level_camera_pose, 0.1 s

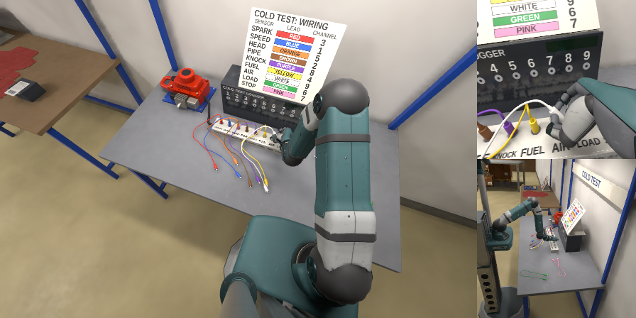R 175 762 554, -52 67 53, 70 -2 71, 2, tips 17 34 107, 19 57 108, 6 46 62. Base. Head 21 61. Camera 840, 0 88 48, 100 0 0
R544691388448567553570498571002t500500500i500500500m500500500 B500500500 E500500

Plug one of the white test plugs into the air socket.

R543691389446560560573498568000t501507497i502491494
